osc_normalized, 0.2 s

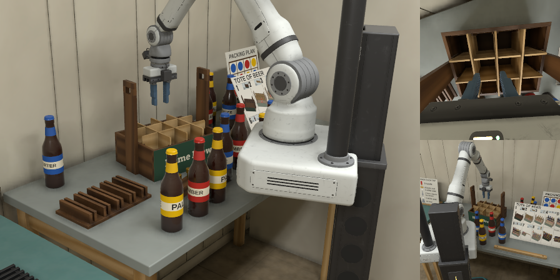R 525 -235 223, 1 0 -100, -55 -84 0, 38. Base. Camera -63 1393 733, 23 -91 -35, -97 -25 2

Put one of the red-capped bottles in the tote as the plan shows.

[-0.059, -0.256, 0.132, 0.006, 0.006, 0.002, 0.18, 0.000, 0.000, 0.000]
